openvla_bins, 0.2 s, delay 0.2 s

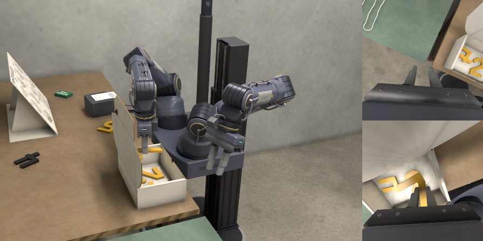R -129 100 1496, -3 90 44, -6 -44 90, 17. L 100 142 1247, -27 94 20, -67 -33 67, 30. Base. Camera 844, 2 -90 -43

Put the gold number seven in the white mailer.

128 148 137 128 128 128 0 128 128 128 128 128 128 71 128 128 128
